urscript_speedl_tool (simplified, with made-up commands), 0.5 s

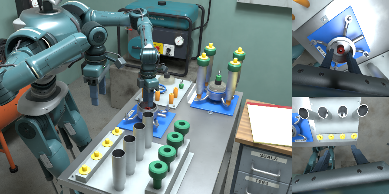R -141 510 896, 1 100 0, -20 1 -98, 62. L 22 692 1177, 1 100 -1, 39 -1 -92, 38. Base. Camera 783, 1 49 87, 100 -2 0

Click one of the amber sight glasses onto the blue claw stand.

right: speedl(in_tool([0.000, 0.000, 0.000, 0.00, 0.00, 0.00]), a=5)
right: rq_move(112)
left: speedl(in_tool([0.113, -0.139, -0.016, 0.02, 0.00, 0.04]), a=5)
left: rq_move(167)
set_base([0.000, 0.000, 0.000])
